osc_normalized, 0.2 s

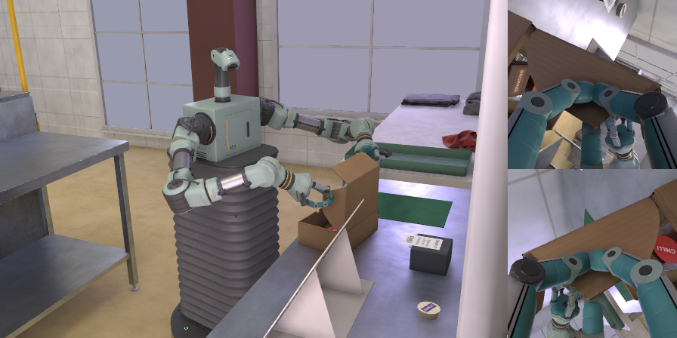R 611 -149 207, 51 71 -49, -79 16 -59, 1, tips 0 -8 145, 6 0 145, -9 6 147. L 603 144 208, 54 -69 -49, 78 19 60, 0, tips 0 6 146, 6 -1 145, -10 -7 147. Base. Camera 1459 -1512 846, -61 72 -32, 77 64 -3

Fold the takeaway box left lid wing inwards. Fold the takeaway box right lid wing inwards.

[-0.042, 0.059, -0.014, 0.093, 0.153, -0.139, 0.90, 0.000, 0.000, 0.000, 0.000, 0.000, 0.000, 0.000, 0.000, 0.000, -0.039, -0.057, -0.015, -0.094, 0.152, 0.137, 0.87, 0.000, 0.000, 0.000, 0.000, 0.000, 0.000, 0.000, 0.000, 0.000, 0.000, 0.000, 0.000]
